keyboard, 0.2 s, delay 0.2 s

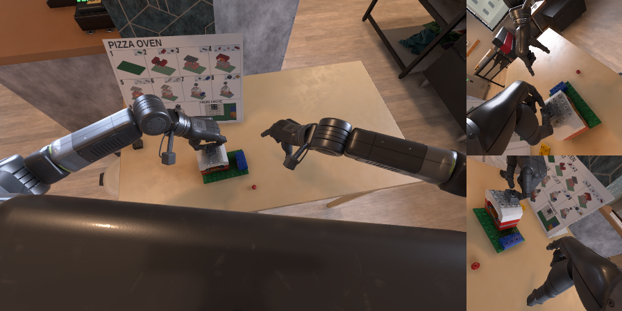R 136 599 289, -1 100 0, -65 -1 76, 72, tips 15 -12 123, 15 106 124, 6 44 74, -10 40 66, -21 39 60. L -73 581 280, 2 100 3, -98 3 -21, 8, tips 17 -30 107, 18 -62 108, 6 -44 65, -10 -43 57, -22 -41 52. Base. Head 5 66. Camera 693, 0 92 40, 100 0 0

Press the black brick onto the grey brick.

L> a33 r5 w8 z14 thumb -1 5 -1 index 0 -6 -1 middle 0 0 4 ring 0 0 3 little -1 0 2
